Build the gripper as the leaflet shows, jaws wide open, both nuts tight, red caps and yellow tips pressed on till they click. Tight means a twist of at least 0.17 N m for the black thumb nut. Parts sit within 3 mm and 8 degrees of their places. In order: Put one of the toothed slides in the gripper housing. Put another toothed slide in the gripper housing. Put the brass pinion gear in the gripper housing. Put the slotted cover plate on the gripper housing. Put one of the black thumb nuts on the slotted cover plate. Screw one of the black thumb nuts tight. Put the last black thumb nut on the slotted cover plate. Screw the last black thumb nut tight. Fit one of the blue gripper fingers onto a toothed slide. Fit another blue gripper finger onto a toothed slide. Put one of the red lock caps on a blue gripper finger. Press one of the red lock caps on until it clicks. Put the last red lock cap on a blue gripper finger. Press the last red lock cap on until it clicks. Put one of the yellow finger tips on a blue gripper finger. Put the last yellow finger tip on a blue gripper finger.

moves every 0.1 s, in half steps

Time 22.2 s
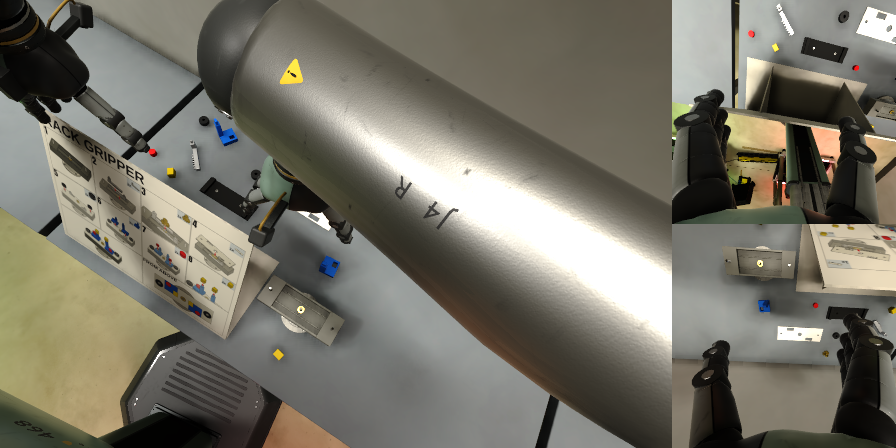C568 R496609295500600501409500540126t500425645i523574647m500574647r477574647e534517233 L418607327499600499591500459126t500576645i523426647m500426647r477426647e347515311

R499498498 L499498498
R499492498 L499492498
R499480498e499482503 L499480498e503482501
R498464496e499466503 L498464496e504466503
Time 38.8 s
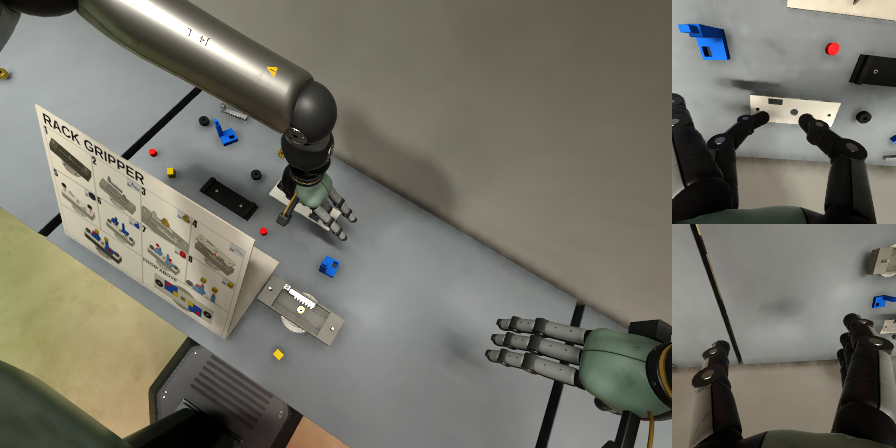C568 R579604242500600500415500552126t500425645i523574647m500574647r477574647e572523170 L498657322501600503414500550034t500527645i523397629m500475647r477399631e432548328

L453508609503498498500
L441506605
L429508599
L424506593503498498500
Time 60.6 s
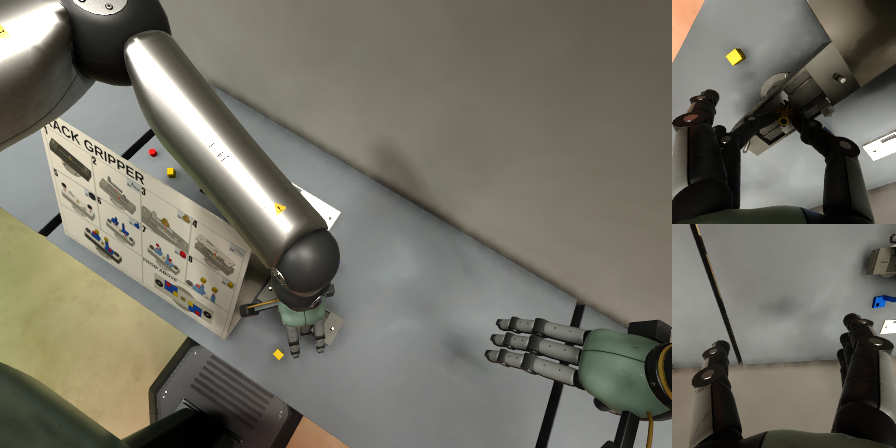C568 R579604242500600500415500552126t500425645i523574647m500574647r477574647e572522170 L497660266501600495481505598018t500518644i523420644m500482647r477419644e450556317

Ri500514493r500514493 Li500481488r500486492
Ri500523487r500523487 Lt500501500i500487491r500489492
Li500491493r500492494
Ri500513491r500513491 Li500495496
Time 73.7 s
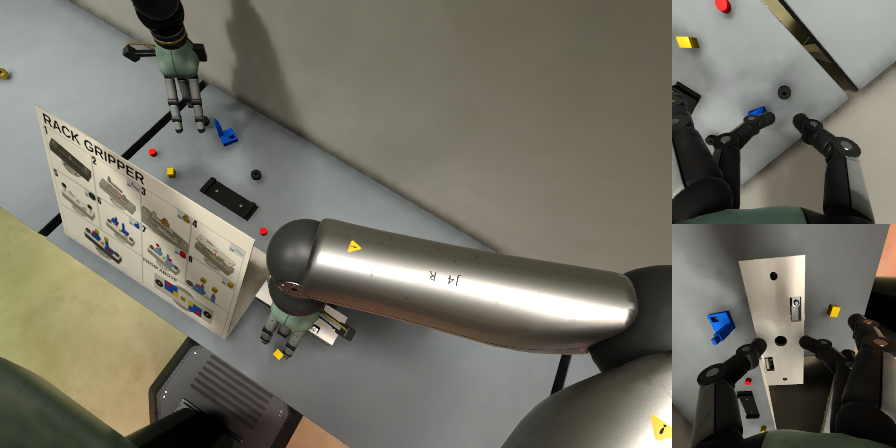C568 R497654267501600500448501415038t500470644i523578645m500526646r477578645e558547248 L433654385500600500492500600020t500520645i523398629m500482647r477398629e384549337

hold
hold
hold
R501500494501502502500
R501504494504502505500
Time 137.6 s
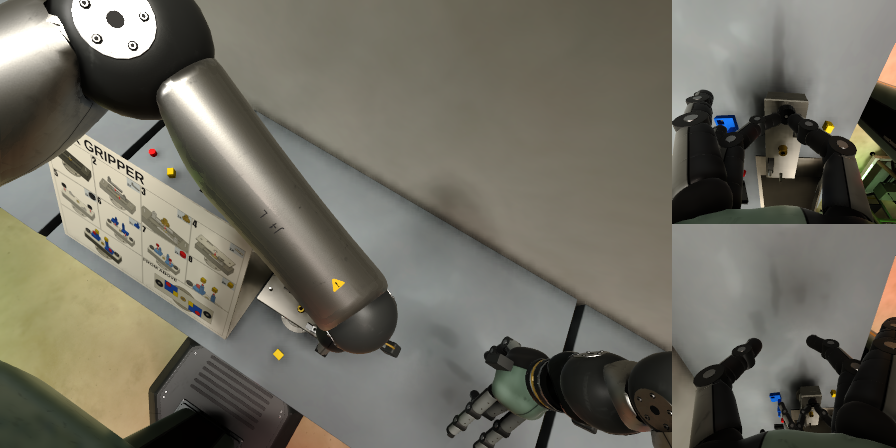C568 R576641238500600500447500415052t500465645i523603629m500534647r477603629e578549169 L513656257499600500446499416007t500514643i523416643m500489645r477422645e465543297

L497494500t500490495i500493495m500517491r500490495
Lt500502500i500488492m500499499r500481489
L497492500t500508501i500483487m500491501r500478486
Lt500509502m500489502
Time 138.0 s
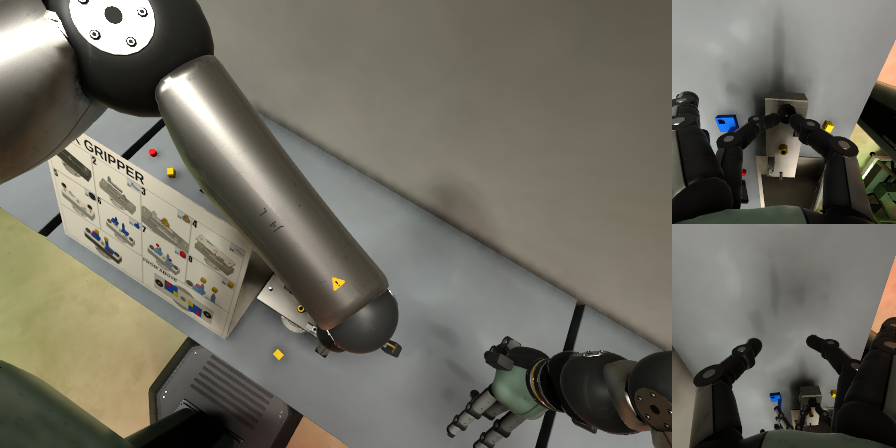C568 R576641238500600500447500415052t500465645i523603629m500534647r477603629e578549169 L513656257499600500446499416014t500517644i523403634m500485645r477402633e465542297

Li500492493m500491502
L496498501t500503501i500496497m500497501
L491482512500496500500t500502500i500499499m500499500r500499499
L482466530500492503500i500499500m500499500
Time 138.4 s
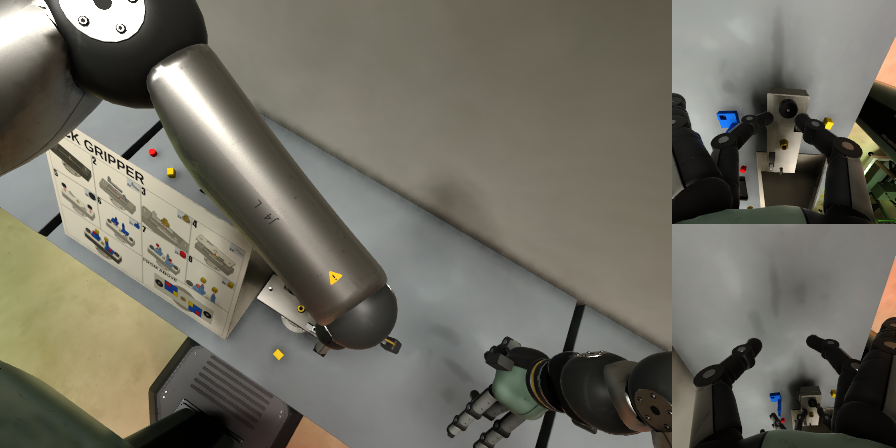C568 R576641238500600500447500415052t500465645i523603629m500534647r477603629e578549169 L512653259499600500448499415025t500522645i523398629m500480647r477398630e464541298

L467476564498482507500
L453498594497472510500
L446512609497468510500
L444514613498468511500
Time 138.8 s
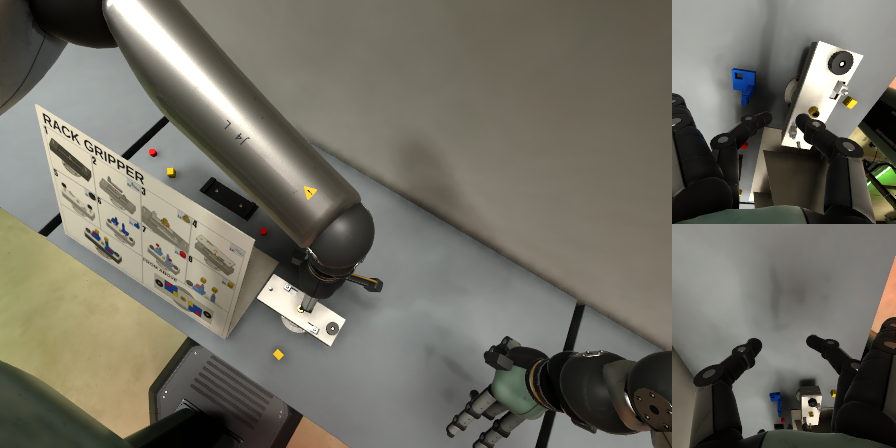C568 R576641238500600500447500415052t500465645i523603629m500534647r477603629e578549169 L502653280492600497467494406026t500523645i523397629m500479647r477398629e454539310

L446514612499468513500
L446516609499468513500
L446516609501468514500
L444516613502466513500
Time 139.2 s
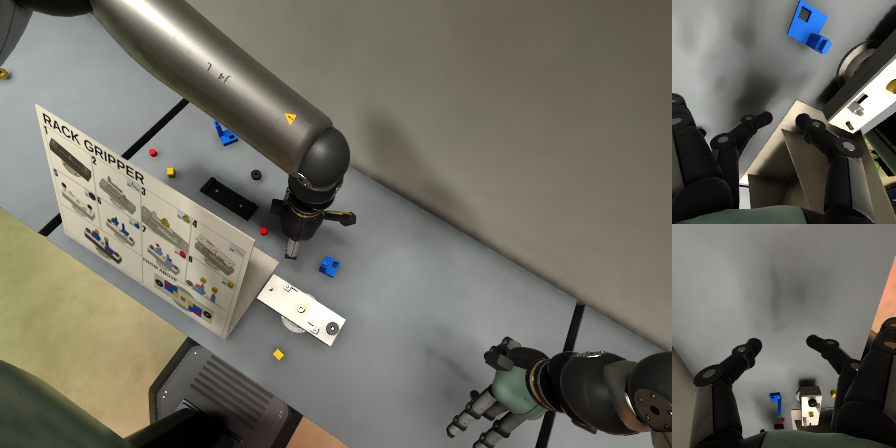C568 R576641238500600500447500415052t500465645i523603629m500534647r477603629e578549168 L490656304483598493491492401026t500523645i523397629m500479647r477398629e443542320

L446514612502468513500
L444514610502470513500
L446516612505468514500
L448516608505468514500
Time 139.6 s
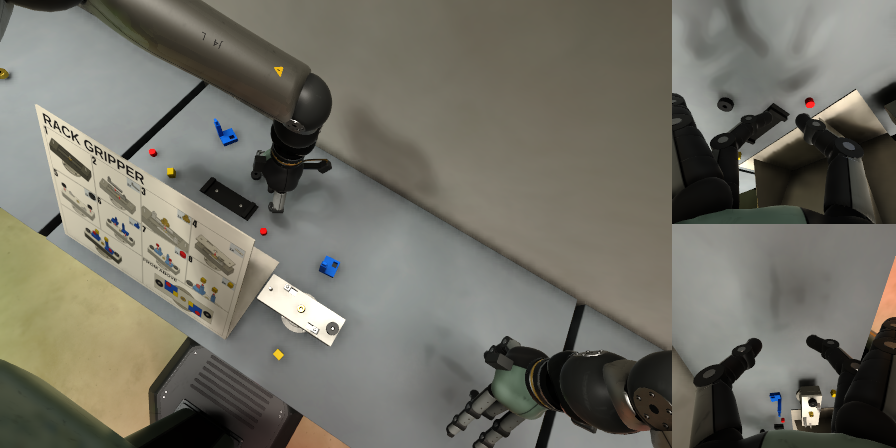C568 R576641238500600500447500415052t500465645i523603629m500534647r477603629e578549168 L479660328476596490517494402026t500523645i523397629m500479647r477398629e436545325

L445514607505470514500
L451512598507474512500
L461510576505480511500
L475506551503486508500
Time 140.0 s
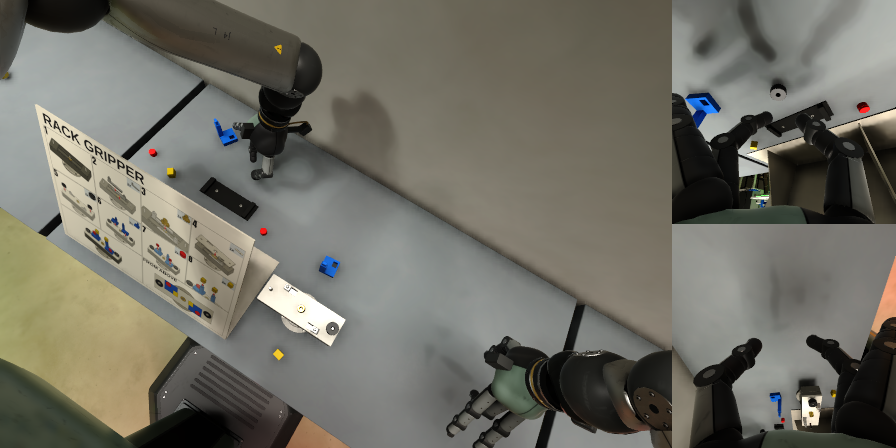C568 R576641238500600500447500415052t500465645i523603629m500534647r477603629e578549168 L469663347469594487535499406026t500523645i523397629m500479647r477398629e436551326

L486502525502492503500
hold
hold
L496498498
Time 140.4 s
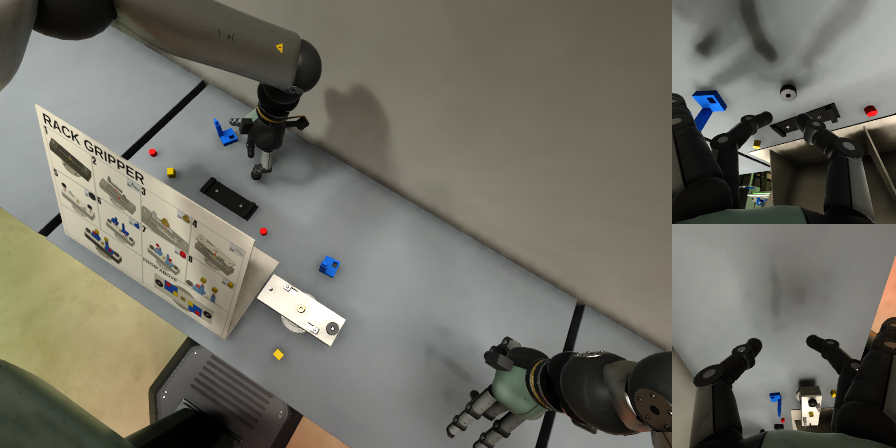C568 R576641238500600500447500415052t500465645i523603629m500534647r477603629e578549168 L469663349469594487537500407026t500523645i523397629m500479647r477398629e437552325

L497500500
L497516500500498500500
L498532497501496502500
L498538494501496502500
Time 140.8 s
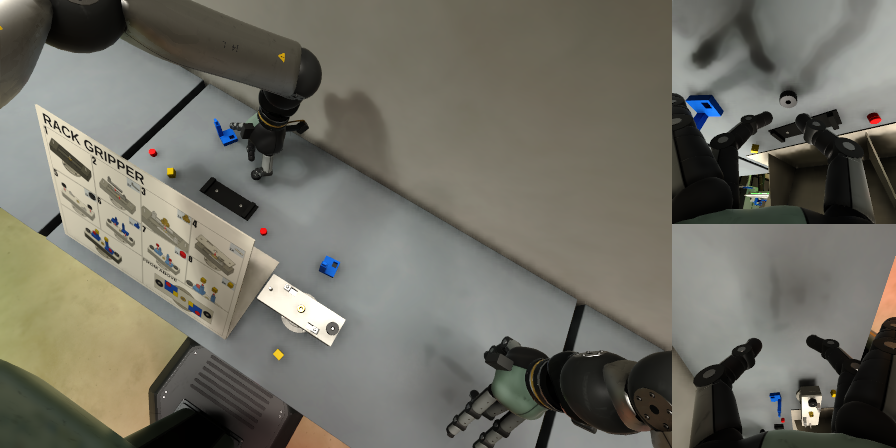C568 R576641238500600500447500415052t500465645i523603629m500534647r477603629e578549168 L469668349468594487538500408026t500523645i523397629m500479647r477398629e438555325

L499536496502496499500
L496526498
L496514498
L496506498500500500500
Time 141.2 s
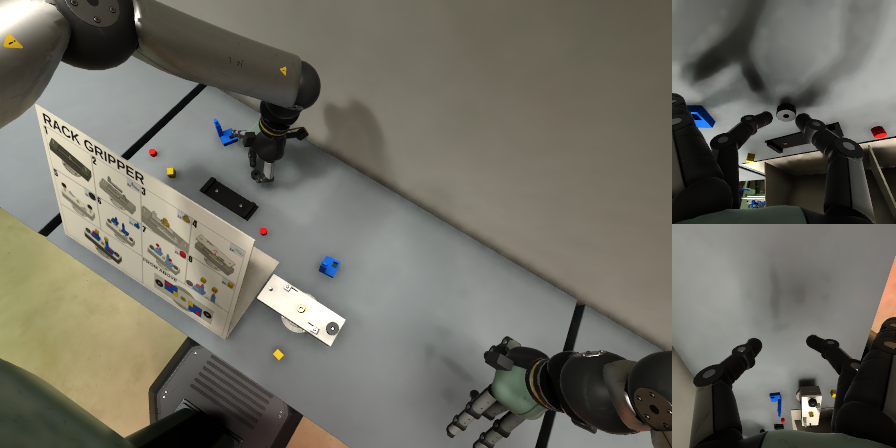C568 R576641238500600500447500415052t500465645i523603629m500534647r477603629e578549168 L469673348469594487540500408026t500523645i523397629m500479647r477398629e439560324

hold
hold
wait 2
L497500500t500496500m500504500
L497500500500498500500t500495500m500505500
